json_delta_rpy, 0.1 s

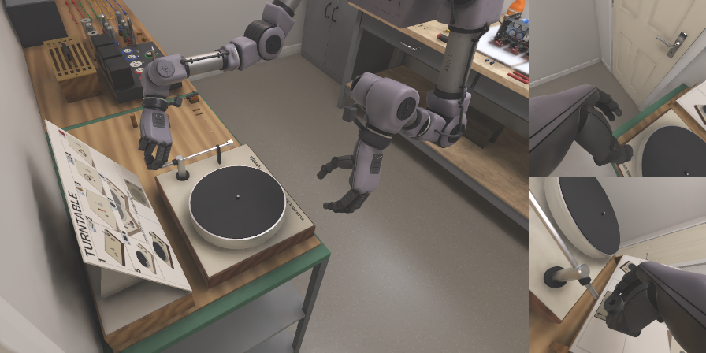R 673 -81 1029, 53 4 -85, -5 100 1, 28, tips 15 25 124, 22 68 125, 5 68 125, -12 43 56, -28 40 51. L 389 305 1141, 39 -49 -78, -23 -87 43, 52, tips 15 -13 124, 24 -81 125, 5 -81 125, -14 -81 122, -35 -80 110. Base. Camera 774 658 1697, -37 -58 -72, -86 51 4

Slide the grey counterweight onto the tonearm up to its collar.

{"right": {"position": {"x": -0.1, "y": 0.5, "z": -7.8}, "grip": 0.13}, "left": {"grip": 0.54}}
